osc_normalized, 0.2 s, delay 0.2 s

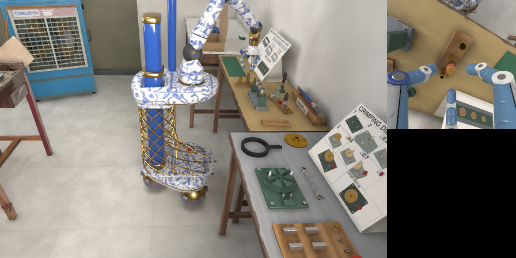R 445 168 930, 0 0 -100, 2 100 0, 54, tips 0 -35 146, 30 18 146, -30 17 147. Base. Camera -8 -1471 1572, 5 82 -57, 100 -4 4

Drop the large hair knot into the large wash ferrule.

[-0.002, 0.002, -0.085, 0.000, 0.000, 0.000, 0.55, 0.000, 0.065, 0.000, -0.052, -0.032, 0.000, 0.052, -0.032, 0.000, 0.000, 0.000, 0.000]
